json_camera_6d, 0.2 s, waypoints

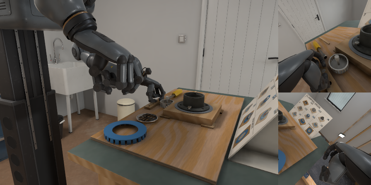R -48 5 405, 1 96 27, 96 6 -26, 9, tips 17 29 107, 25 64 109, 6 44 75, -13 40 67. L 87 45 932, 20 98 8, -67 20 -72, 9, tips 18 -29 107, 26 -64 109, 6 -44 75, -13 -40 66. Base. Camera 319, 0 -96 -27
{"right": {"position": [-0.048, 0.005, 0.405], "rotation": [0.270, -0.260, 0.927, 0.963, 0.063, -0.263], "gripper": 0.009, "thumb": [0.017, 0.029, 0.107], "index": [0.025, 0.064, 0.109], "middle": [0.006, 0.044, 0.075], "ring": [-0.013, 0.040, 0.067]}, "left": {"position": [0.087, 0.045, 0.932], "rotation": [0.715, -0.091, -0.693, -0.669, 0.201, -0.716], "gripper": 0.009, "thumb": [0.018, -0.029, 0.107], "index": [0.026, -0.064, 0.109], "middle": [0.006, -0.044, 0.075], "ring": [-0.013, -0.040, 0.066]}, "base": [0.000, 0.000, 0.000]}

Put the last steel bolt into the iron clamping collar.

{"right": {"position": [-0.048, 0.005, 0.405], "rotation": [0.270, -0.260, 0.927, 0.963, 0.063, -0.263], "gripper": 0.009, "thumb": [0.017, 0.029, 0.107], "index": [0.026, 0.064, 0.109], "middle": [0.006, 0.044, 0.075], "ring": [-0.013, 0.040, 0.067]}, "left": {"position": [0.086, 0.046, 0.932], "rotation": [0.715, -0.090, -0.693, -0.668, 0.201, -0.716], "gripper": 0.008, "thumb": [0.017, -0.031, 0.107], "index": [0.025, -0.062, 0.109], "middle": [0.006, -0.044, 0.075], "ring": [-0.013, -0.040, 0.066]}, "base": [0.000, 0.000, 0.000]}
